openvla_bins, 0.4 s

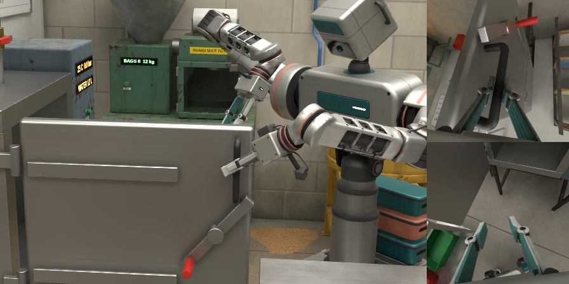R 50 -45 2069, -49 86 -9, -48 -19 86, 50. L 46 66 1631, -68 39 62, -60 19 -78, 16. Camera 1592, 2 -97 -26

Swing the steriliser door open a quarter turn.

128 128 128 128 128 128 88 128 128 127 128 127 128 1
